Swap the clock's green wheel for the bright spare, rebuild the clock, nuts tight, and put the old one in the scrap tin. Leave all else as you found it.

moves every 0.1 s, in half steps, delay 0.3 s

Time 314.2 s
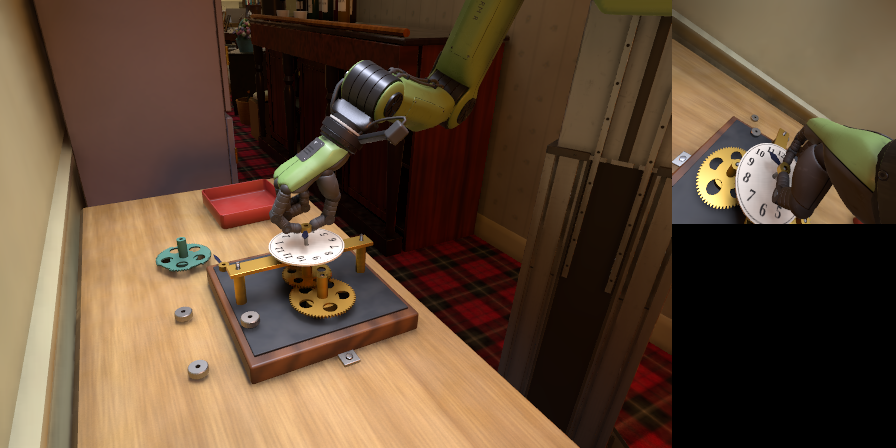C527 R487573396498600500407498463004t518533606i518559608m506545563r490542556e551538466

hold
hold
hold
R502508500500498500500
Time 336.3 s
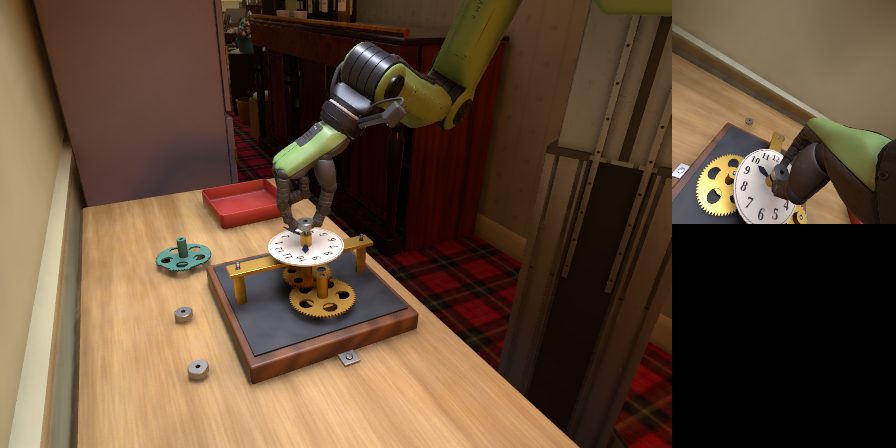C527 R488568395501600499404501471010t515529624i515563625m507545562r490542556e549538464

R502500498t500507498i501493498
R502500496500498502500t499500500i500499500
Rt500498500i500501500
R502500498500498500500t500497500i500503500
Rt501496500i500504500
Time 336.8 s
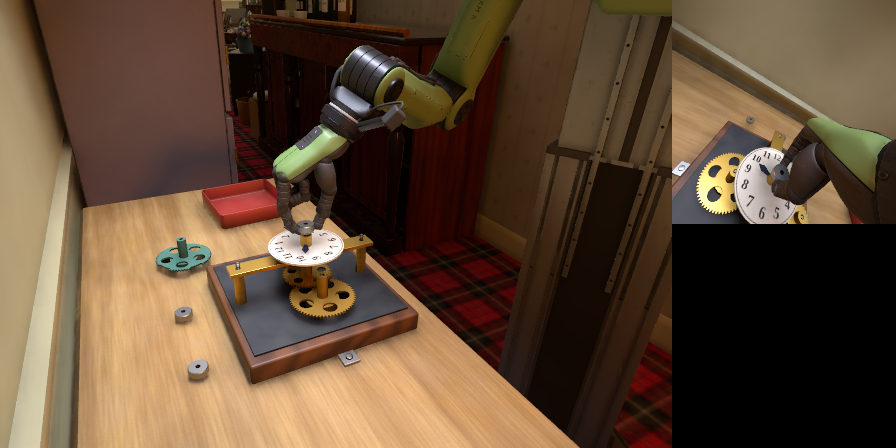C527 R488569395501600499405501470010t515529624i515564625m507545562r490542556e549539464

R504502501500498500500t500492500i500509500m500499503r500499502
R504500502t500485500i500516500m500499507r500499505
R506500503502498500500t500484500i500517500m500498507r500499505
R506500503502498500500m500499507r500499506
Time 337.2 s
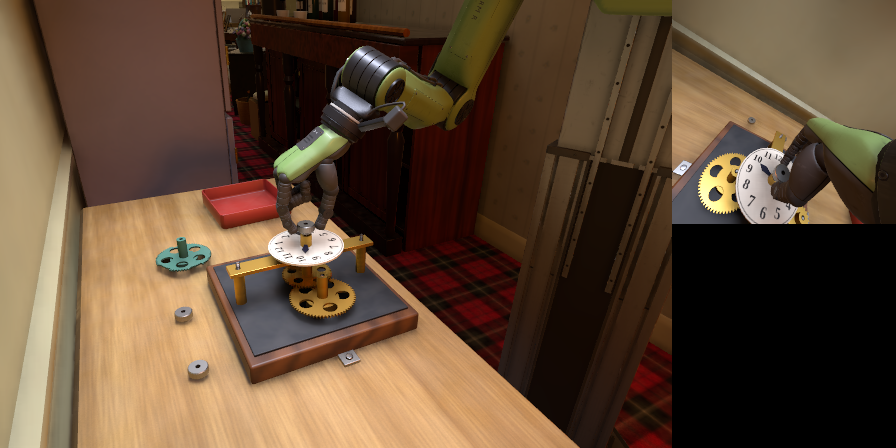C527 R488569395501600499405500469016t515525624i515567625m507545563r490542556e550539464

R508500503m499500505r500499505
R506500503500498500500r500499504
R506500503m500501502
R508500501500498500500r500500501
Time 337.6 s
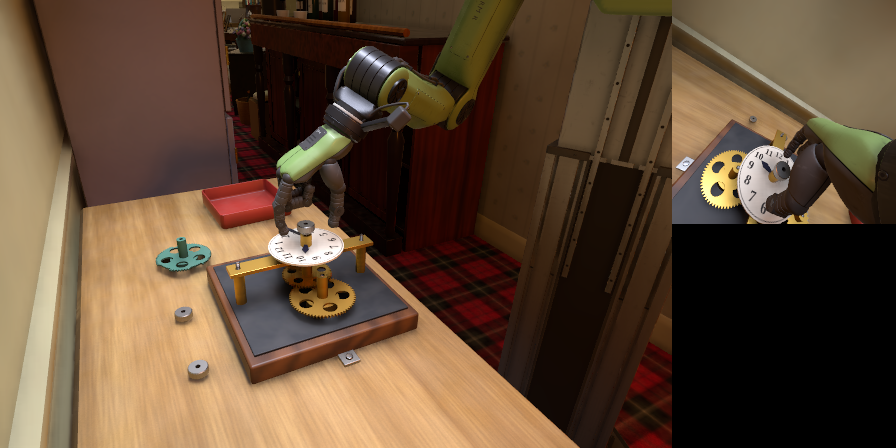C527 R489569395500600500406500467040t515509624i515585625m507543571r490541562e550539465

R508500501m500500501r500500501
R508500503500498500500
R508500503
R511500505500498500500
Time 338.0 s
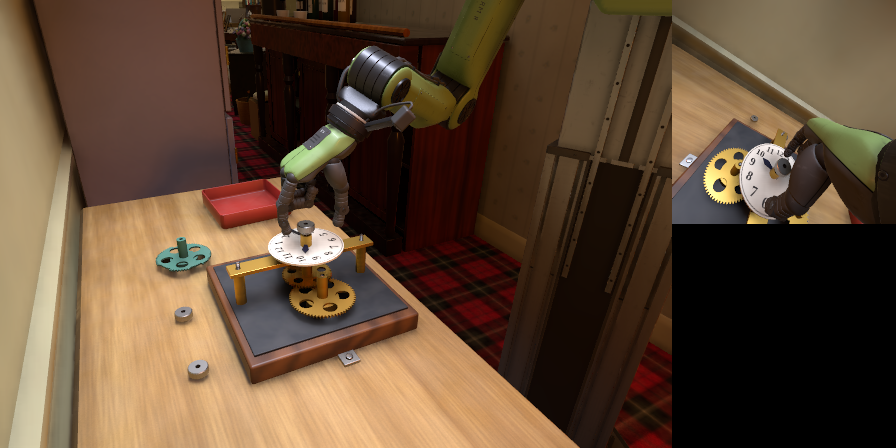C527 R490569396500600500406500466042t515508624i515585625m506544574r490540565e551539466

R517500508500498500500
R514498516500500500500
R509498523500504500500
R511500526500506500500i500496500
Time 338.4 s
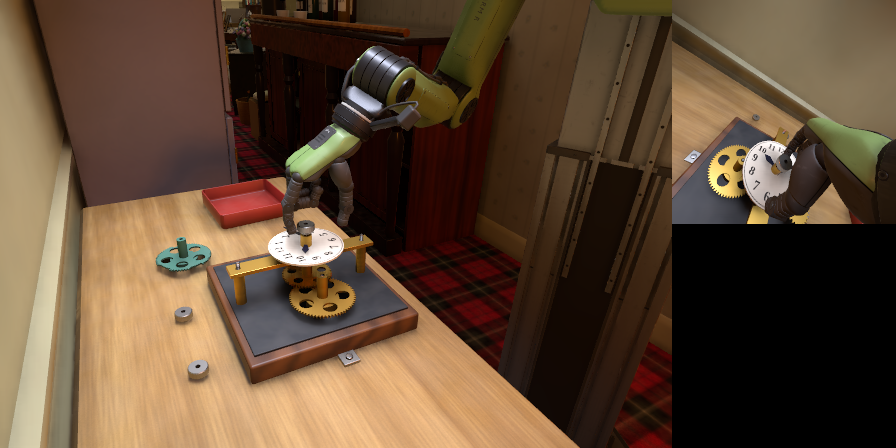C527 R492569397500600500406500465042t515508624i515586625m506543574r490540566e552539467

R515500522500502500500i500494500
R523500513500498500500i500493500
R526500503500494500500i500492500
R523500491500490500500i501492501
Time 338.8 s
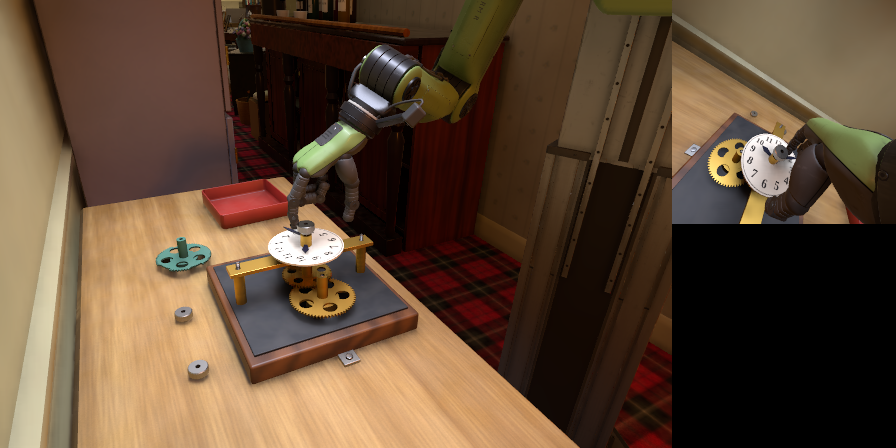C527 R494569401500600499406500467044t515508624i515590625m506543574r490540566e554537472

R521500480500488500500
R514500472500488500500i503497501
R504500466500488500500
R492502467i502504500
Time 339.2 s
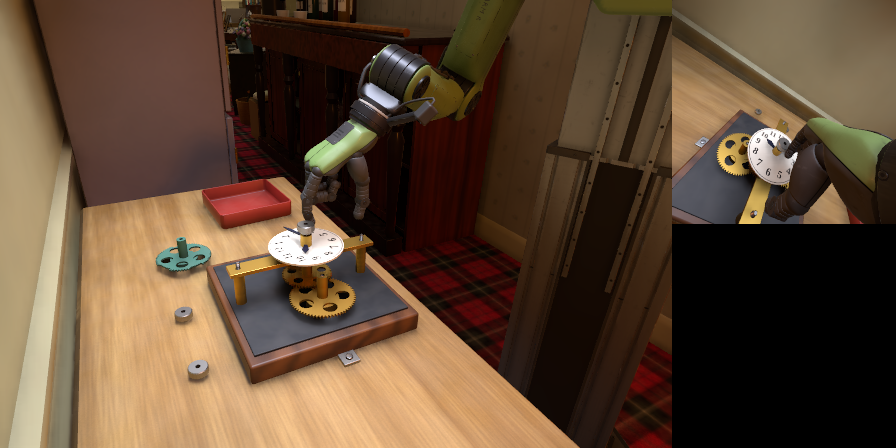C527 R499569402500600500407500463040t515508624i513582625m506543574r490540566e556537475

R485502474i501506500
R480502485500502500500i500508500
R474500495500506500500i500509500
R475500507500510500500i499509499
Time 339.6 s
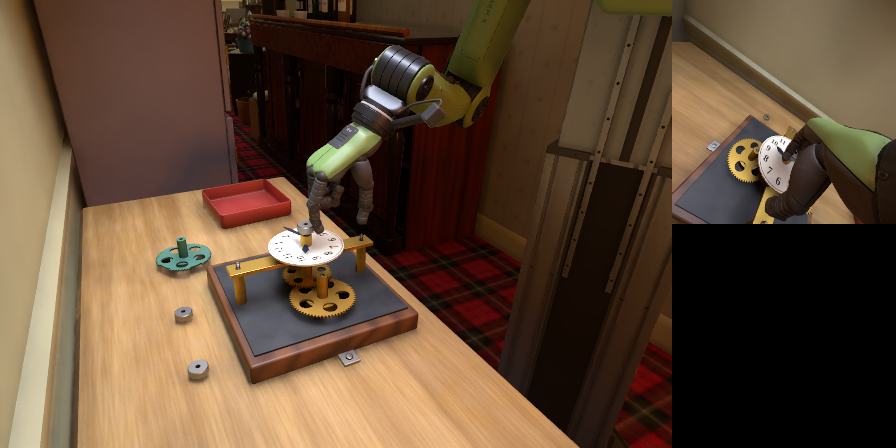C527 R499569396500600500410500457037t515508624i516577626m506543574r490540566e558539470

R480500518500512500500i498508499
R487500527500512500500i498506499
R494500531500510500500i497501500
R504500529i498497500
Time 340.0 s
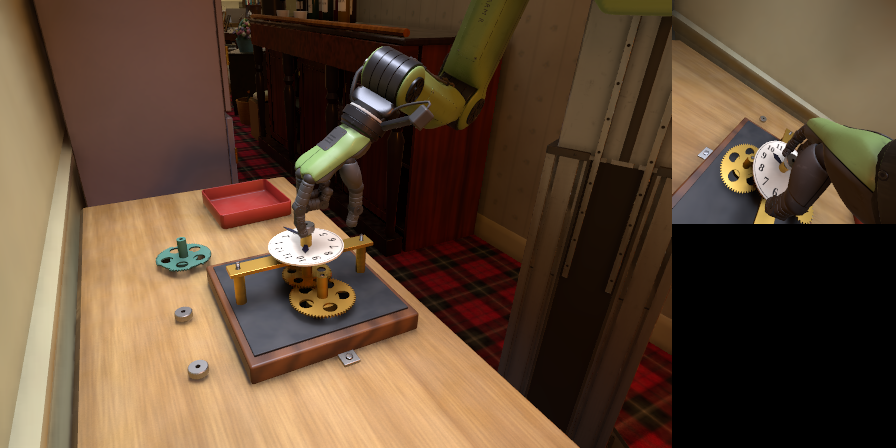C527 R495569395500600499408500461042t515508624i518587625m506543574r490540566e555539467

R513498522i498496501
R521498513500498500500i499495501
R522500503500494500500i500495501
R521500493500490500500i501493500
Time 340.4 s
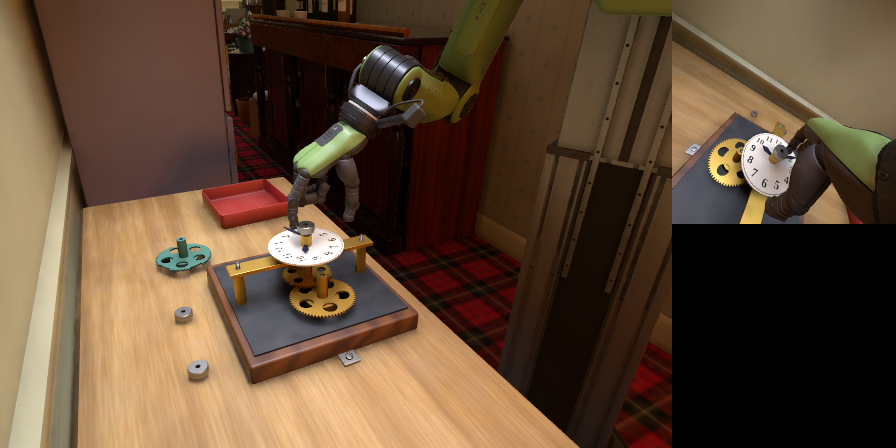C527 R495569401500600499406500467044t515508624i514591625m506543574r490540566e554537472

R520500482500488500500i502494500
R514500472500488500500i503495500
R507500463500488500500i503499500
R497500463
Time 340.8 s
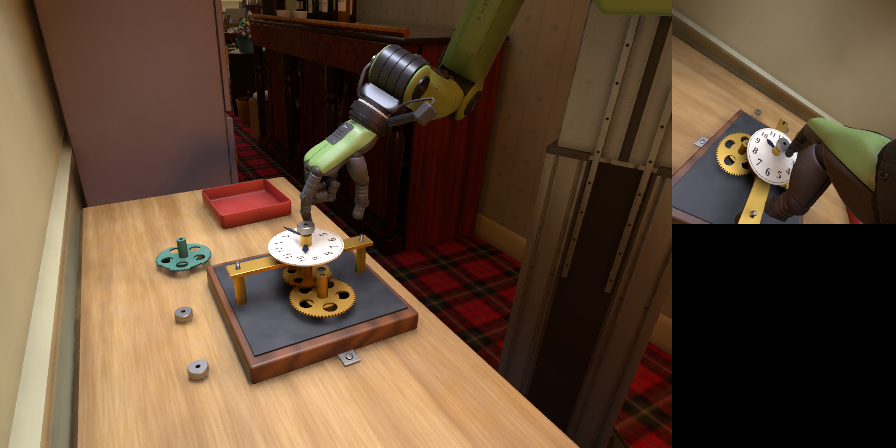C527 R498569402500600500407500463042t515508624i512586625m506543574r490540566e556537475

R485502472i502507501
R478502483500502500500i501508501
R475502493500506500500i500510500
R475500505500508500500i499509500
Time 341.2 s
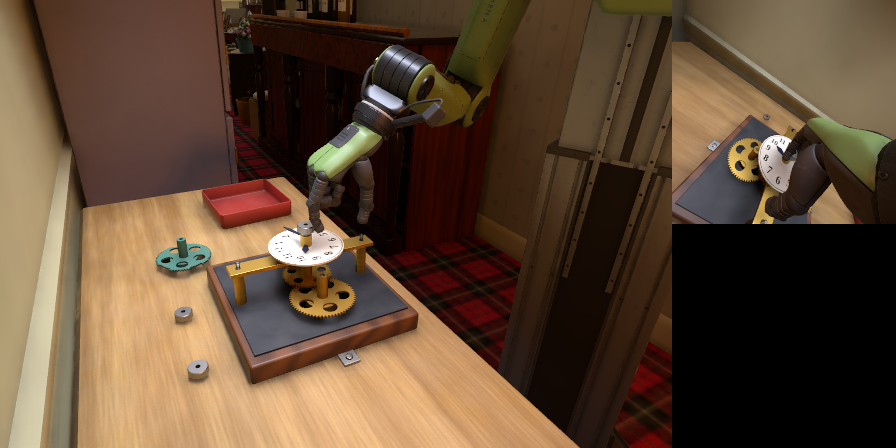C527 R499569396500600500410500457038t515508624i516578625m506543574r490540566e558539470

R480500516500510500500
R487500525500512500500i498504499
R494500530500512500500
R505500527i498497500
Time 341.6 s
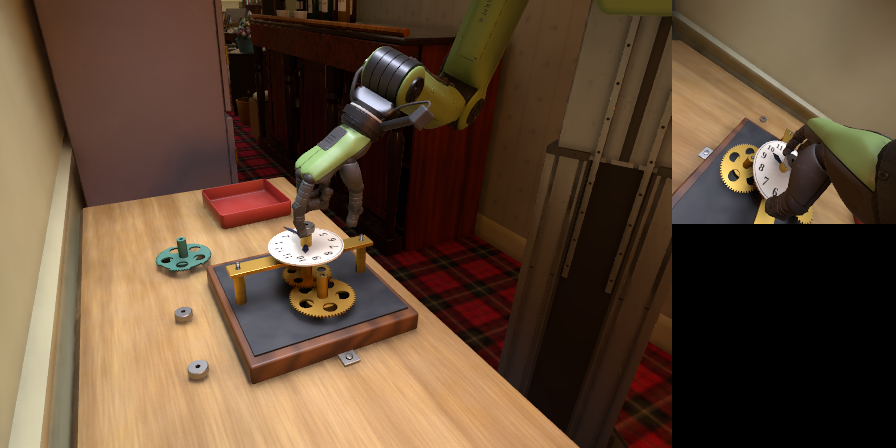C527 R495569395500600500408500461043t515508624i517588626m506543574r490540566e555539467

R513500522i499495500
R518498514500498500500i499494501
R522500505500494500500i500493500
R523498493500490500500i501494501
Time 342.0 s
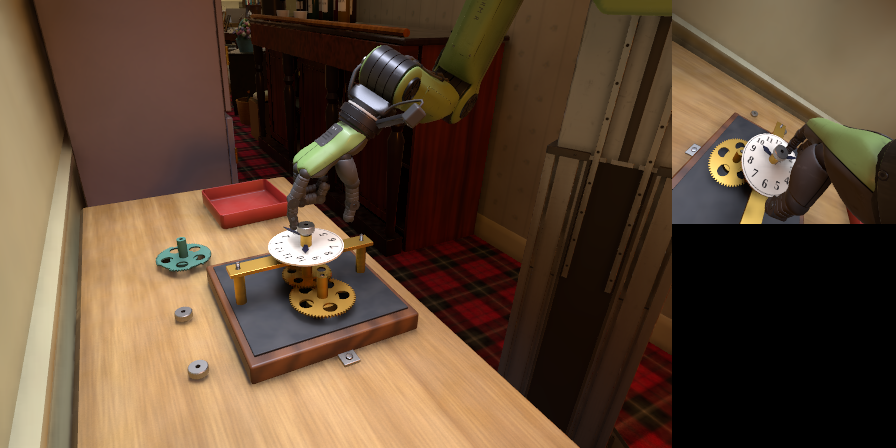C527 R494569401500600499406500467045t515508624i515592625m506543574r490540566e554537472

R522500483500488500500
R515500474500488500500i503495501
R507500465500488500500
R497500463i503503500
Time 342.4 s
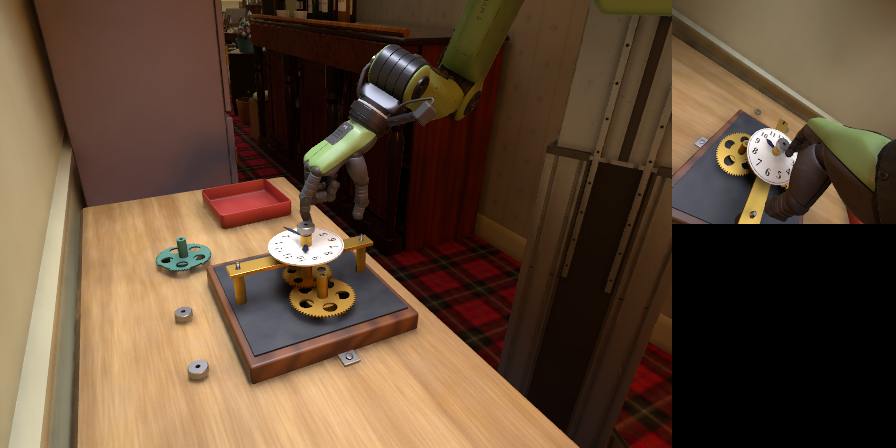C527 R498569402500600500407500463042t515508624i512586625m506543574r490540566e556537475

R488502470i502506500
R480502481500500500500i501508500
R475500493500504500500i500509500
R475500503500508500500i499509499
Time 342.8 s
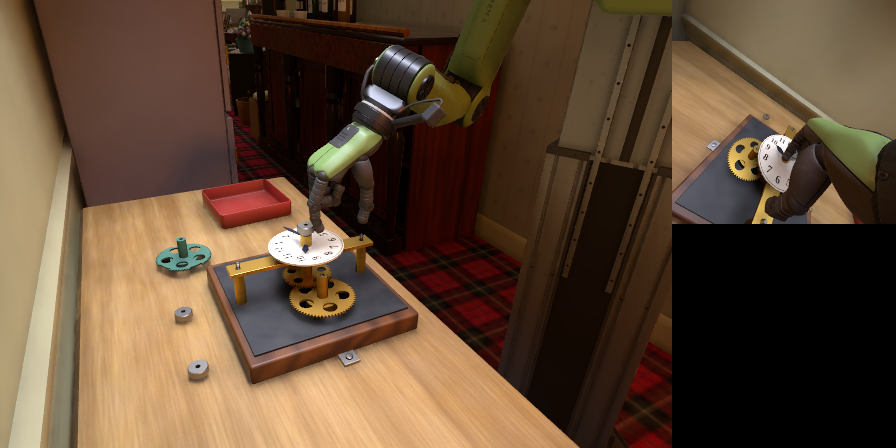C527 R500569397500600500409500458038t515508624i516578626m506543574r490540566e558539470

R478500513500512500500i498508499
R483500524500512500500i498506499
R488500529500512500500i498502500
R489500521500510500500i498498500
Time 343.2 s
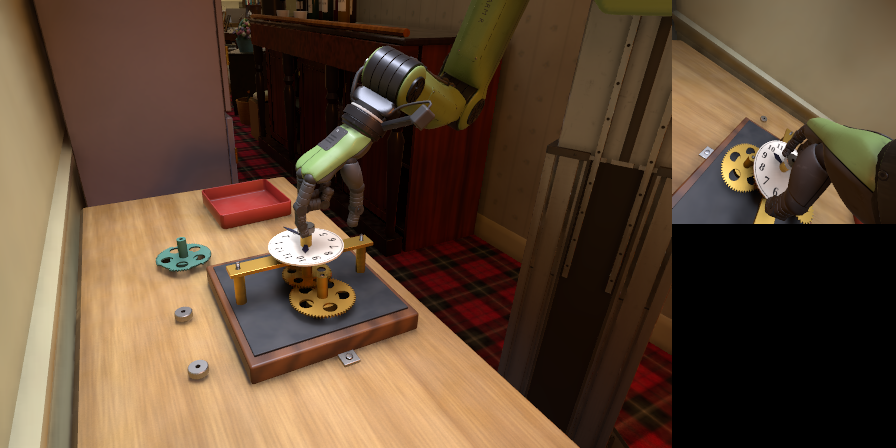C527 R495569395500600500408500461042t515508624i518587625m506543574r490540566e556539467

R487500506i498496500
R490500487500500500500i499496500
R495500477500494500500i500496500
R498498482i501498501
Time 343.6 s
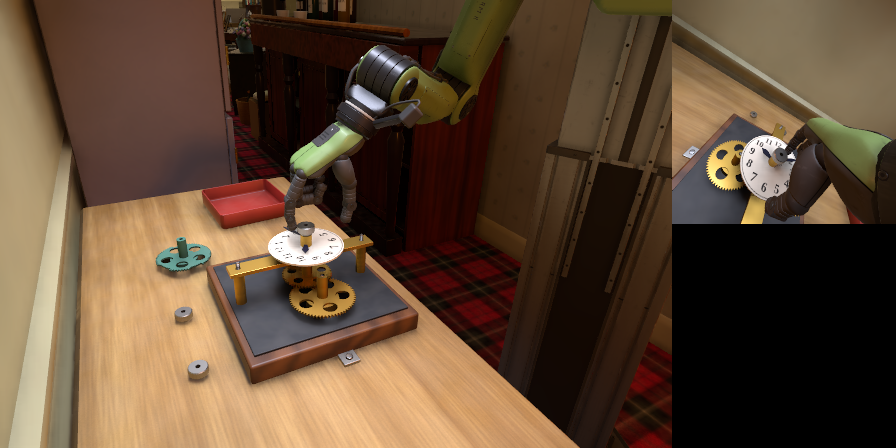C527 R493569400500600499405500468044t515508624i515590625m506543574r490540566e553538471

hold
hold
Ri500499500
R502500500
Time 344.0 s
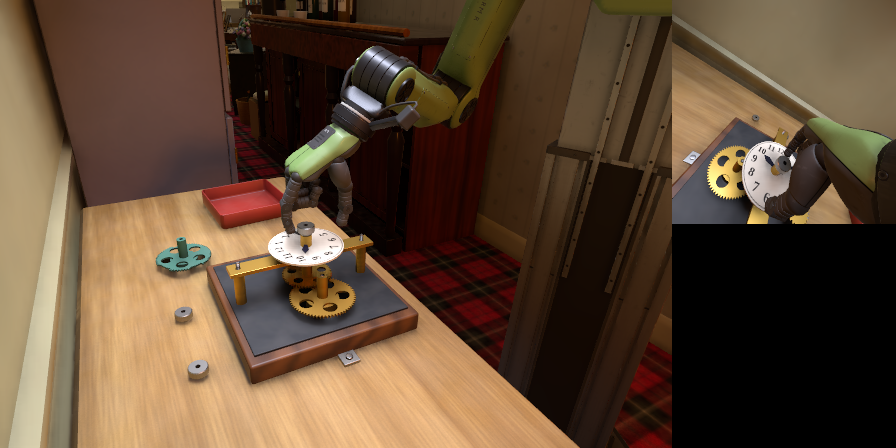C527 R492569396500600500406500465042t515508624i515586625m506543574r490540566e552538467

R508500503500498500500
R513500508
R512500518500502500500
R507500523500506500500
R509500525
